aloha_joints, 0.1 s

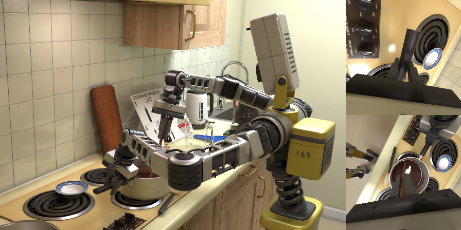R joints 105 -11 -82 66 -76 83 -57, 402 194 238, 2 31 -95, 69 69 24, 9. L joints 67 80 -68 109 -108 71 122, 465 402 93, 41 4 -91, 91 2 42, 23. Torso joints 466. Base. Camera -375 1341 673, 52 -81 -25, -83 -55 4
[1.168, 1.400, -1.181, 1.907, -1.884, 1.232, 2.131, 0.21, 1.841, -0.197, -1.428, 1.148, -1.322, 1.443, -0.997, 0.08, 0.466, 0.000, 0.000, 0.000]

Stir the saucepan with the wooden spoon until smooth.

[1.168, 1.400, -1.181, 1.907, -1.886, 1.232, 2.137, 0.16, 1.835, -0.245, -1.446, 1.010, -1.361, 1.417, -1.090, 0.00, 0.466, 0.000, 0.000, 0.000]
